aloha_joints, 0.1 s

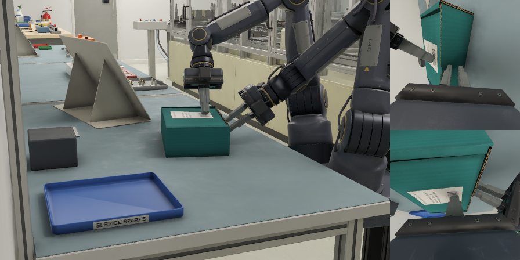R joints -58 24 -57 103 40 66 77, 421 -51 94, 3 58 -81, -100 3 -2, 0. L joints -108 38 -52 130 -70 29 29, 357 -31 53, 82 -2 -57, -57 1 -82, 16. Torso joints 389. Base. Camera 670 1343 397, -15 -96 -25, -99 15 0
[-1.892, 0.661, -0.899, 2.274, -1.220, 0.502, 0.513, 0.14, -1.018, 0.424, -1.000, 1.800, 0.691, 1.149, 1.349, 0.00, 0.389, 0.000, 0.000, 0.000]

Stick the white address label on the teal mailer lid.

[-1.881, 0.441, -0.867, 2.267, -1.080, 0.651, 0.252, 0.15, -1.029, 0.408, -1.011, 1.752, 0.652, 1.214, 1.400, 0.00, 0.389, 0.000, 0.000, 0.000]
